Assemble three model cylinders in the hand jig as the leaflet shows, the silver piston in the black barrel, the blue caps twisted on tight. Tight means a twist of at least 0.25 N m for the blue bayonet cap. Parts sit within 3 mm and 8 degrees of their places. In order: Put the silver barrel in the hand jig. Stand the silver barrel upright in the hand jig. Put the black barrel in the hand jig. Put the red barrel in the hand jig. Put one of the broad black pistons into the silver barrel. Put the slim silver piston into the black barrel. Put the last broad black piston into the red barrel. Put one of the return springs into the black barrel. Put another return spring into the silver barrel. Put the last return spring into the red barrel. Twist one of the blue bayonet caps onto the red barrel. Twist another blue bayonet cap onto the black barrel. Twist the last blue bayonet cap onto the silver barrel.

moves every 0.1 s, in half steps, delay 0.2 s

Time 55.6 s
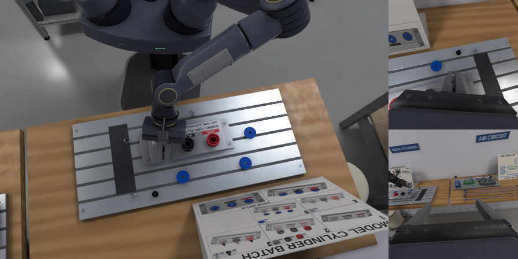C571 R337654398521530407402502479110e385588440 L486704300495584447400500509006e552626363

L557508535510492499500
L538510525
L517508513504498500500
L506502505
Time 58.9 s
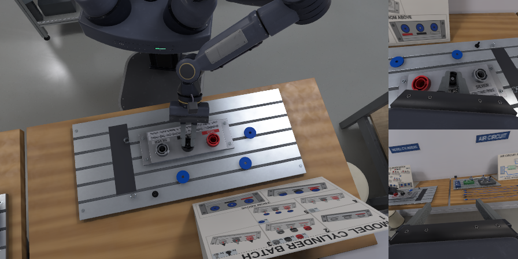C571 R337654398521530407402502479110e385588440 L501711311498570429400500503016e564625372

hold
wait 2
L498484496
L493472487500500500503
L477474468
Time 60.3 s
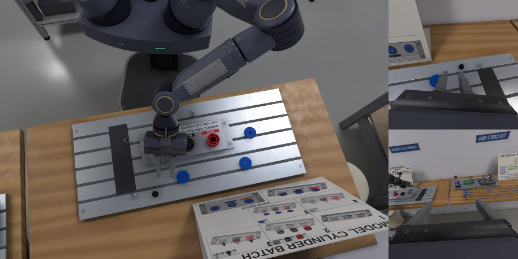C571 R337654398521530407402502479110e385588440 L483708285496571430400500506027e550631359

L477500466
L488498483500502502500
hold
L502498502
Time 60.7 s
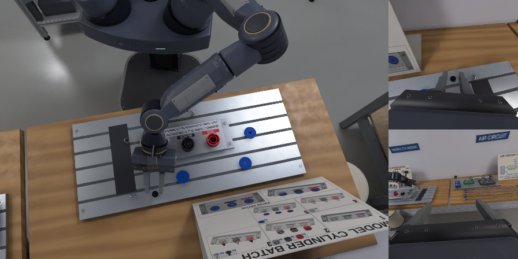C571 R337654398521530407402502479110e385588440 L477709276496571430400501507027e542636353

hold
L502500500
L500510498498502500500
L499522494498506500500
L502528496
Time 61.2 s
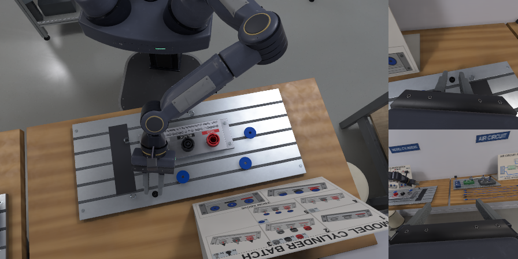C571 R337654398521530407402502479110e385588440 L477709275495572430400500507027e542637353

L502526498500504500500
L502520500
L502514502500500500473
L500508502500496500500
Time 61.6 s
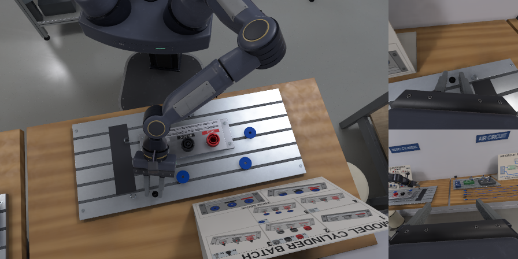C571 R337654398521530407402502479110e385588440 L477713274493571430401500510027e542640351

L500502502500492500500
hold
hold
hold
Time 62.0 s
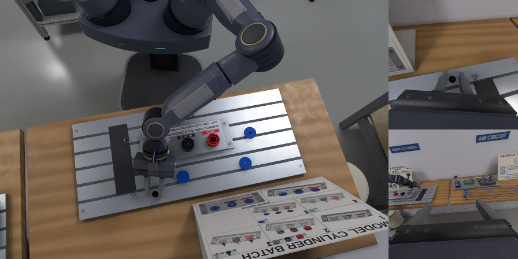C571 R337654398521530407402502479110e385588440 L477716274494571430400500508025e541641351

hold
hold
hold
L502482502
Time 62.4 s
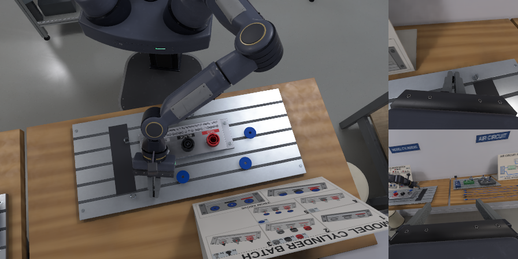C571 R337654398521530407402502479110e385588440 L477716274495571430400500507005e541641351

L504464504
L513446511502498500500e516470517
L526442524506496499500
L548458544510494499500
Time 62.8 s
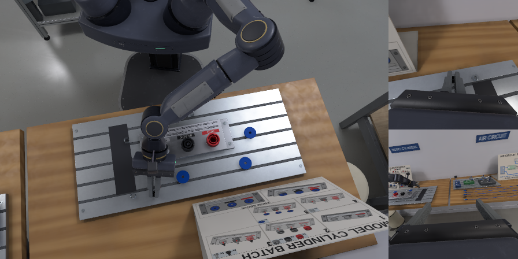C571 R337654398521530407402502479110e385588440 L477713274495571430400500507006e541639352

L568478562514492499500
L578492569516490501500
L580498571516488501500
L583502573516488501500
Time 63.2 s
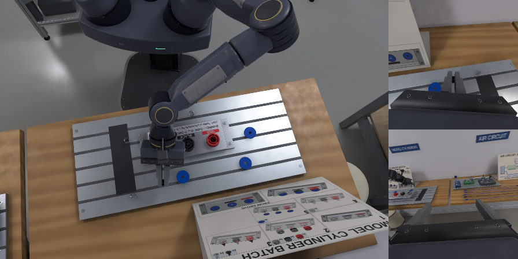C571 R337654398521530407402502479110e385588440 L486704282498576435400500503006e549630359

L583502573518488500500e549470558
L583502573518488500500e547470560
L578502571516490501500e540468563
L570502564514490501500e531470560
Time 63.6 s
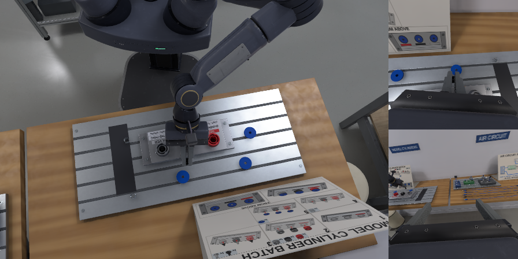C571 R337654398521530407402502479110e385588440 L500704295502582442400500496006e559622370

L561502555514492501500
L546506540510494501500
L530510527506496501500
L513508515
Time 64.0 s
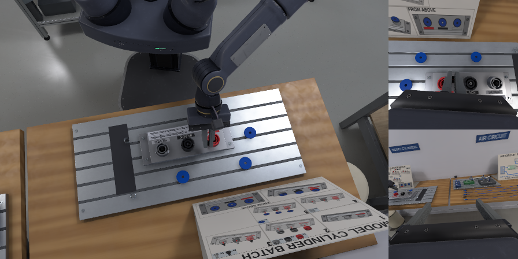C571 R337654398521530407402502479110e385588440 L517705310506588453401500488006e566616383

L505502506
hold
hold
L502506500
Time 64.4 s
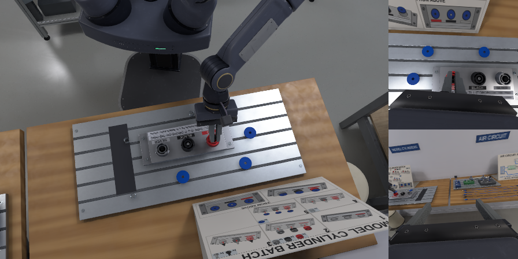C571 R337654398521530407402502479110e385588440 L521706314506589456401500486006e568615386

L502512500
L500512500
L500508500
L502504500496498498500
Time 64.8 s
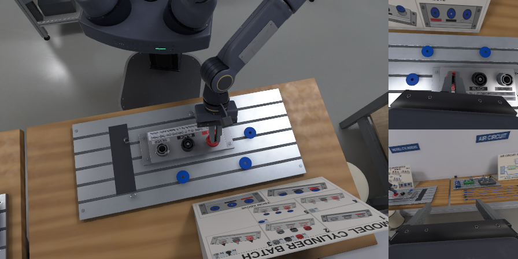C571 R337654398521530407402502479110e385588440 L521708313506589456401500486006e568616385

L502504500490498499500
L500504504480500496500
L501504510469500495500
L499506512463500495500e514516497
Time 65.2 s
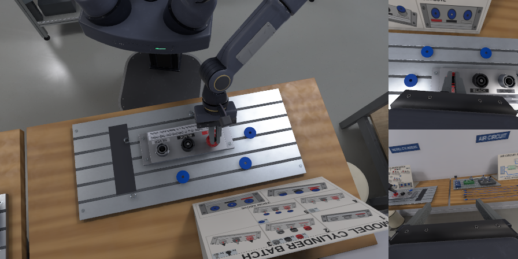C571 R337654398521530407402502479110e385588440 L521709313507588453401500485006e568616384

L499506510463500495500
L498504504476500498500
hold
L500498502
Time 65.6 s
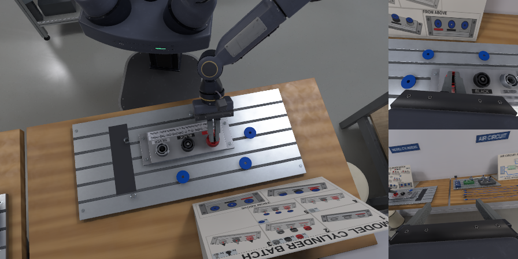C571 R337654398521530407402502479110e385588440 L521711315510572432401500486006e570620383

hold
L500498502500502500510
L502500502500500500508
L502498502500500500500
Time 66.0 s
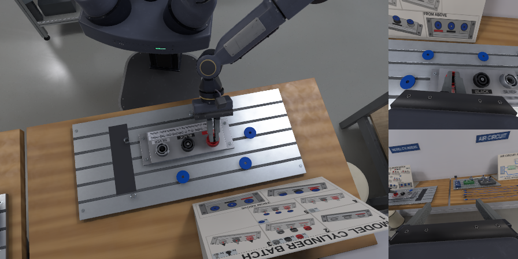C571 R337654398521530407402502479110e385588440 L521711315510571431401500486006e571621383

hold
hold
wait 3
L497486506
L491474515500502500505
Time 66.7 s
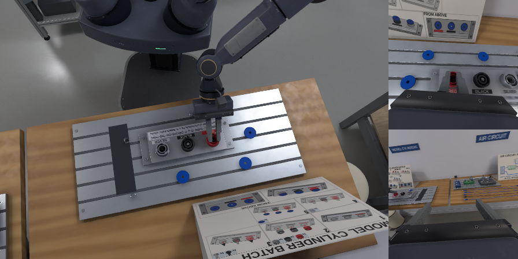C571 R337654398521530407402502479110e385588440 L521711315510571431401500486014e571621383

L477476536502504500500
L467490557504506500511
L454500572506508501500
L451506579508508501505
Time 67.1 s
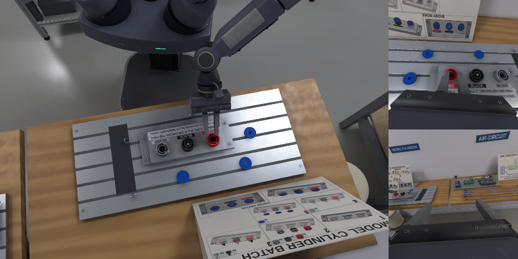C571 R337654398521530407402501479110e385588440 L518707320509572431401500488025e569617386

L454508574506506499500
L460508566506506499500
L468506549504506502500e490508479
L477504534e492508483
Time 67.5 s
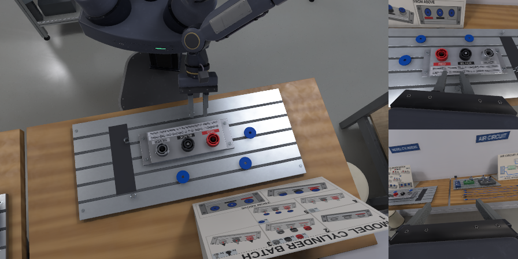C571 R337654398521530407402502479110e385588440 L509708333505575434400500492030e565614384

L490502521502502500500e495506490
L497500508502500500503
hold
L500498500500500500500
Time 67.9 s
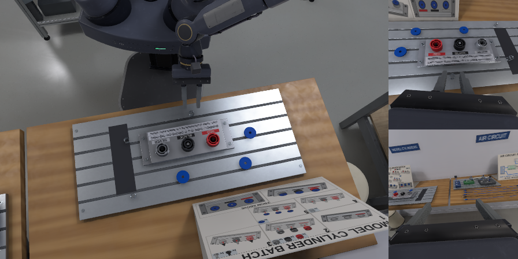C571 R337654398521530407402502479110e385588440 L504709341503576436400500495030e563616380

hold
L502498500500500500503
L502500502
hold
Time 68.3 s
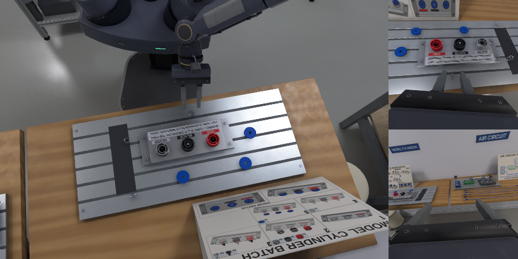C571 R337654398521530407402502479110e385588440 L504709341503577436400500495033e563616380

L500500502
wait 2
L501514494500504500500
L503528486500506500500
L503536486500506500500
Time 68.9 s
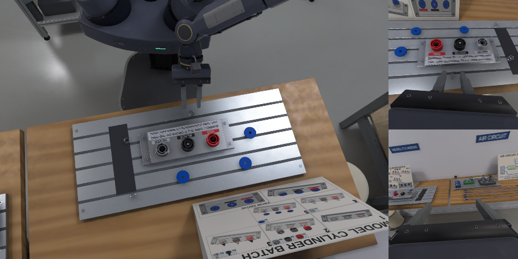C571 R337654398521530407402502479110e385588440 L504709341503577436400500495033e563616380

L501534492
L502526498
L500516500500500500467
L502506502500496500500
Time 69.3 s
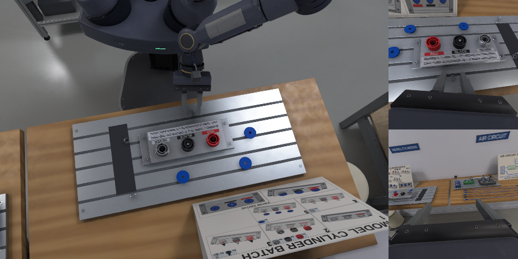C571 R337654398521530407402502479110e385588440 L504716338501577436400500499033e565623375

L502502502500494500500
L500500502500494500500
hold
hold
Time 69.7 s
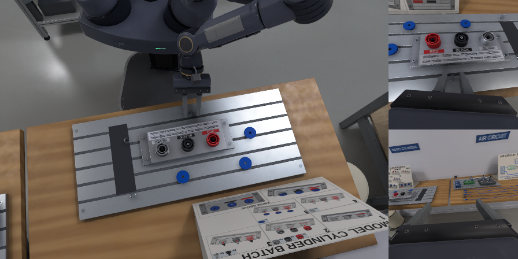C571 R337654398521530407402502479110e385588440 L504718338502577436400500497022e565626373

hold
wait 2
L500484502
L502468500
L501452492504500500500
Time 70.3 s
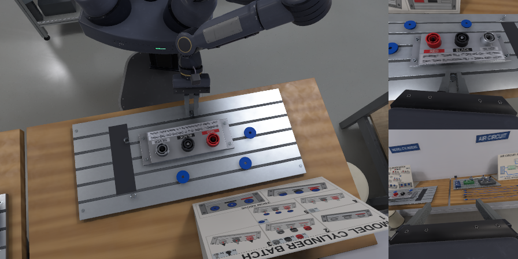C571 R337654398521530407402502479110e385588440 L504718338503577436400500495014e565626372

L498446480510500501500
L496456454520500500500e492452543
L494476432528500502500e495486510
L491490416534500503500e494514478
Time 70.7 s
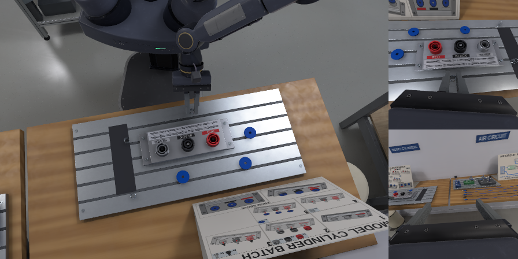C571 R337654398521530407402502479110e385588440 L504710336504579439400501495014e563615381

L489498419534502503500e494532458
L492502428530502503500e494542450
L495504440526500502500e492544451
L496508458518500500500
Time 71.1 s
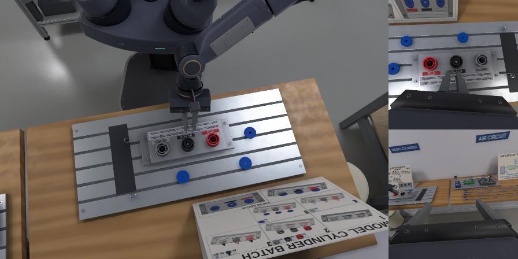C571 R337654398521530407402502479110e385588440 L502706320502591458400500495014e562616378

L498510472510500501500
L501506488504500500500
L502502498
hold
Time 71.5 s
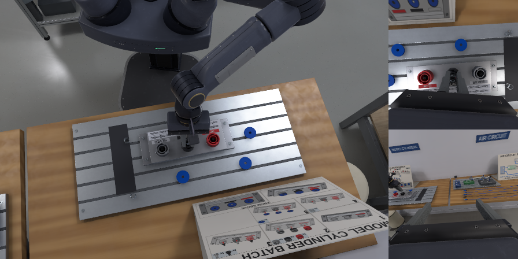C571 R337654398521530407402502479110e385588440 L501708311501596471400500495014e560624370

hold
L500506502
L502512502
L502510500494500501500
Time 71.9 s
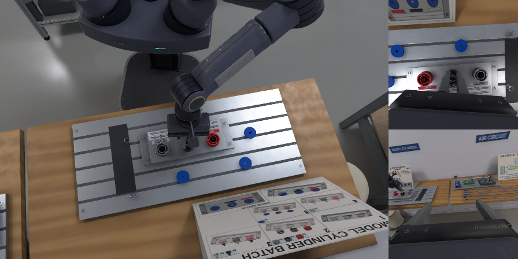C571 R337654398521530407402502479110e385588440 L501709309502596472400500495014e560625369

L502504498486500499500
L502502500476500498500
L502500502468500499500
L503496506462500499500
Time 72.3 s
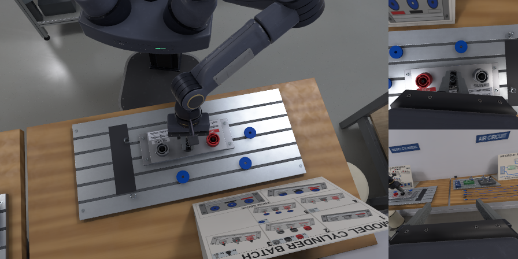C571 R337654398521530407402502479110e385588440 L501710309502595468400500495014e560624369

L501498508462500499500
L501498508468500499500
L501500506476500498500
L500502504486500499500
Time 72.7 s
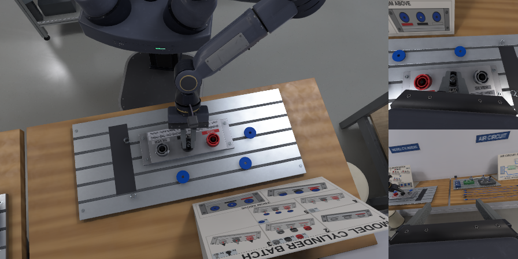C571 R337654398521530407402502479110e385588440 L501710310503582443400500496014e559620372

L500504504
hold
hold
hold
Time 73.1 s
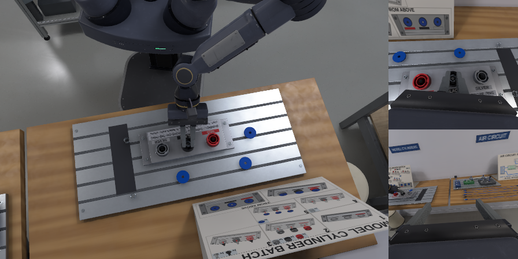C571 R337654398521530407402502479110e385588440 L501711310503577436400500496014e560621371

L500500502500500500510
L500500502498500500509
L502498502
L502498502500500500500
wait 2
